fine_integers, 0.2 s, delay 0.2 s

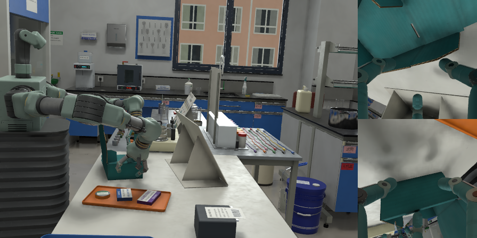R 461 -219 915, -25 53 -81, -78 39 49, 74, tips 0 -45 147, 39 23 146, -39 23 146. L 541 56 928, 2 -50 -87, -4 87 -50, 78, tips 0 47 147, 41 -23 147, -41 -23 146. Base. Camera 278 -1675 1389, 25 95 -17, 97 -25 5
46111,-21900,91524,-14317,25851,9512,7441,0,-4523,14681,3918,2253,14641,-3897,2288,14624,54051,5616,92847,-644,30215,-8025,7755,0,4672,14655,4051,-2322,14654,-4076,-2322,14642,0,0,0

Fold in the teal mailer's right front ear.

46173,-21920,90673,-14309,25850,9512,7404,0,-4514,14647,3894,2263,14653,-3882,2291,14632,54061,5600,92860,-643,30226,-8023,7738,0,4602,14622,4065,-2311,14674,-4077,-2309,14649,4,-4,1
